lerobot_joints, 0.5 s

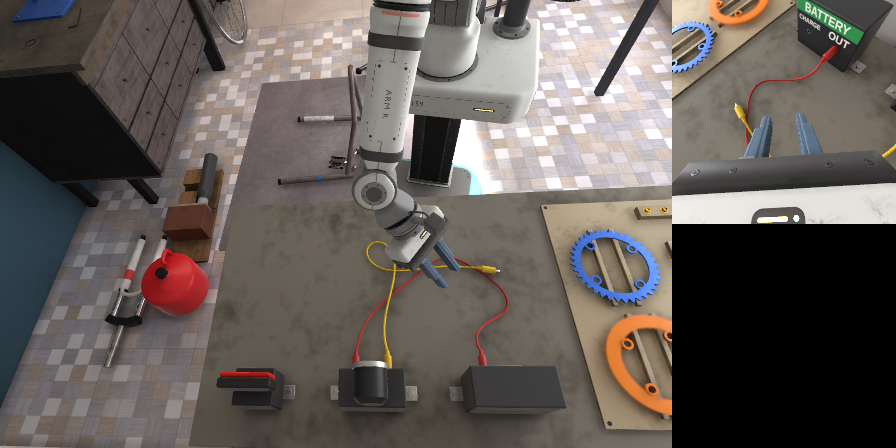R joints 7 40 111 -107 -43 -133, 617 89 964, 25 62 -74, 91 -42 -5, 30. Torso joints 585. Camera 924 51 1635, -47 -24 -85, -27 96 -12
{"j1.pos": 6.6, "j2.pos": 40.0, "j3.pos": 111.2, "j4.pos": -106.8, "j5.pos": -43.0, "j6.pos": -133.3, "grip.pos": 27, "t1.pos": 584.9}

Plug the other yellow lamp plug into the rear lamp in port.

{"j1.pos": 4.0, "j2.pos": 41.8, "j3.pos": 113.7, "j4.pos": -112.7, "j5.pos": -49.0, "j6.pos": -147.0, "grip.pos": 27, "t1.pos": 584.8}
